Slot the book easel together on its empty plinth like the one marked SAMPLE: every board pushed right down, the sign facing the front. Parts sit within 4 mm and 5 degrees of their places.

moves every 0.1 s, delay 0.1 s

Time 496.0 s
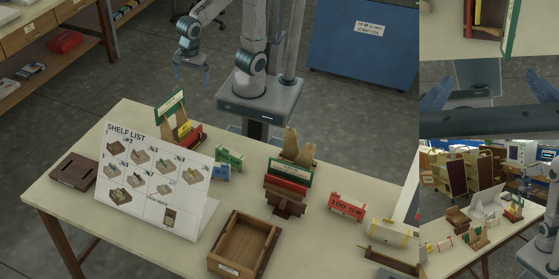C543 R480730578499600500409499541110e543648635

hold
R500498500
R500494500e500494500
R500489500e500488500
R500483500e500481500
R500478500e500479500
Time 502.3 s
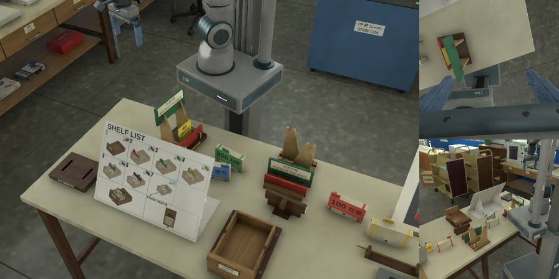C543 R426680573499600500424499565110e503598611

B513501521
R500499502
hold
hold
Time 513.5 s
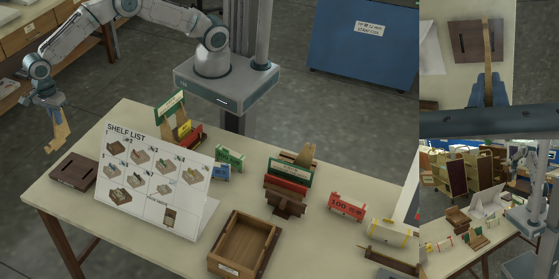C543 R363731522500600500409500541009e428644571

R498550500500502500500
R499538500
R500526500
R500513500
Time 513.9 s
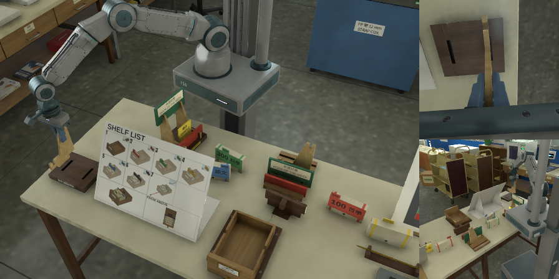C543 R360754522500600500411500545009e423655567

hold
hold
hold
hold
R501502504
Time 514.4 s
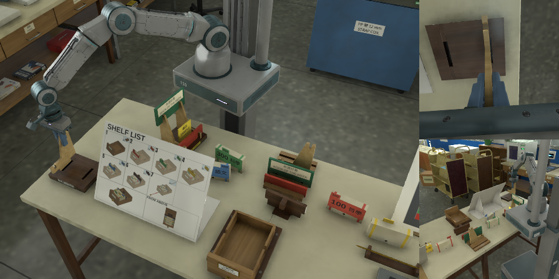C543 R360757522500600500411500545009e423657567

R502505508500500501500
R501508508
R501509504
R501511501
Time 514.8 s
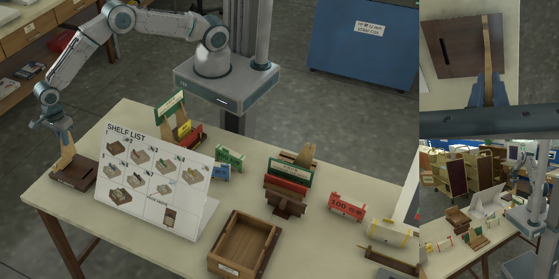C543 R361759524499600500411499545009e423656568

R501511500
R500511500
R500510500
R500507500
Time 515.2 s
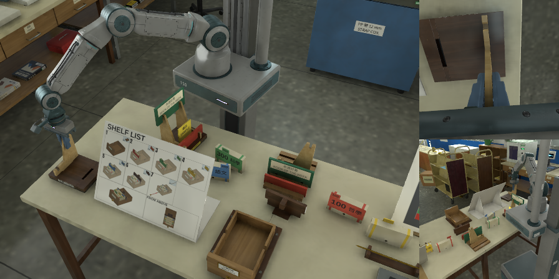C543 R361764524499600500411499545009e422659567

hold
hold
R500505500499500500519
hold
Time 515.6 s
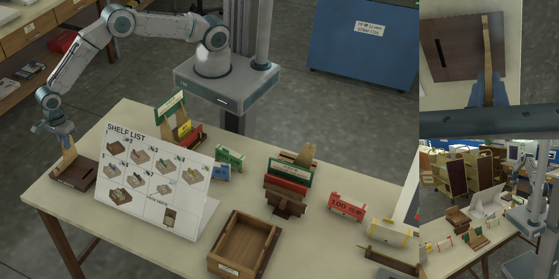C543 R361764524499600500410499545009e421659567

hold
hold
hold
hold
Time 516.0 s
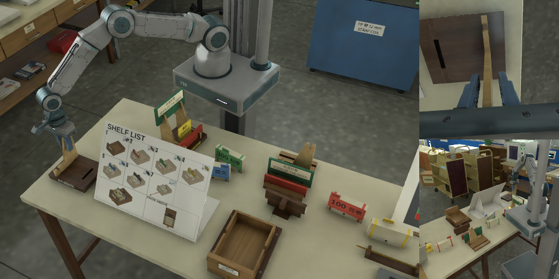C543 R361765524499600500410499545028e421660567

hold
hold
hold
hold
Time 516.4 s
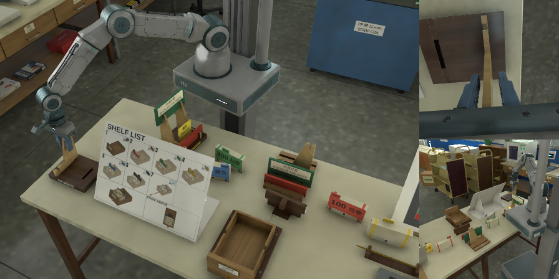C543 R361765524499600500410499545028e421660567

hold
R500490501
R500479500
R500463500
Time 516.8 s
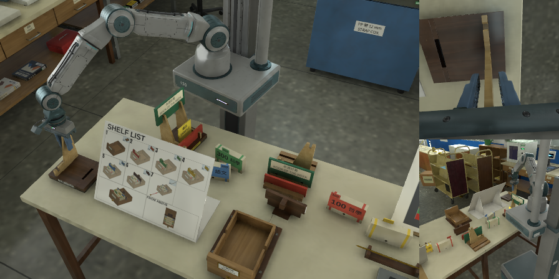C543 R361763524499600500411499545028e421659568

R501455500
R507447501
R517447502501501500500
R532454503501503500500
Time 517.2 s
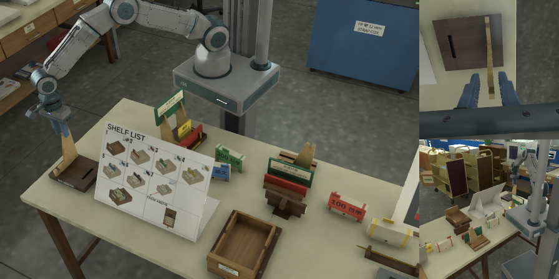C543 R363745525499600499411499545028e426649570

R544464505501505499500
R552473506500507499500e533456513
R555477507500510499500
R557482507500512500500
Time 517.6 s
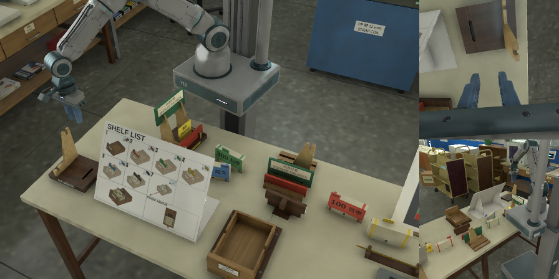C543 R380731526499600500414499552028e438631574

R558485506501513500500
R559488505501513499500
R559489505500513499500
R559491505500513499500
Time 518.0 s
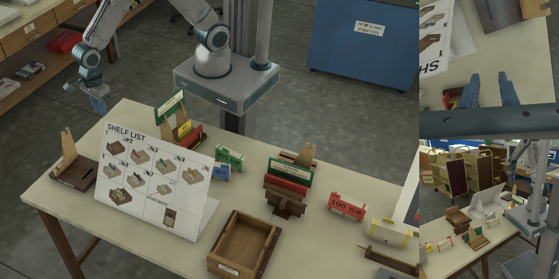C543 R404725528499600500425499566028e454617577

R560492505500513499500
R560493504501514499500
R560494503501514499500
R560494502501513500500
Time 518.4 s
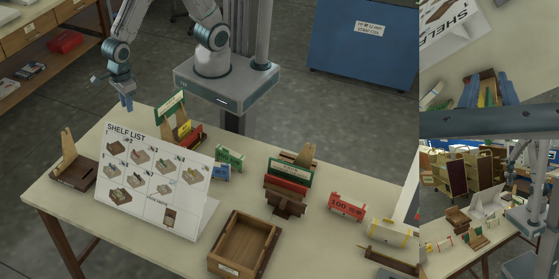C543 R428722530499600500439500579028e469608580

R560495502500513500500
R560496501500513499500
R560496500500513499500
R560497498500513499500
